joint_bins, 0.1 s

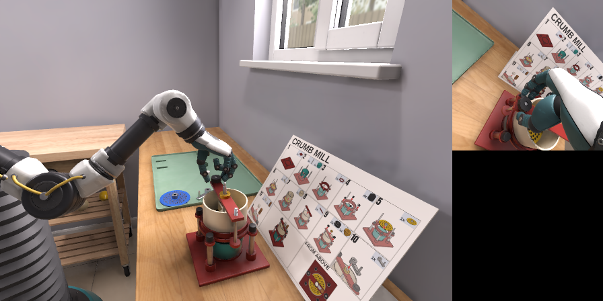R joints 44 36 88 24 -92 13, 568 -491 190, -1 -1 -100, 94 -33 0, 31, tips 15 24 124, 24 70 125, 6 70 125, -10 41 62, -22 39 56. Torso joints 308. Base. Camera 229 -965 490, 58 73 -36, 79 -62 1

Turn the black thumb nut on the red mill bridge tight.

135 134 116 156 127 87 83 128 128 128 128 128 128 128 128 128 128 128 128 128 128 128 128 128 128 128
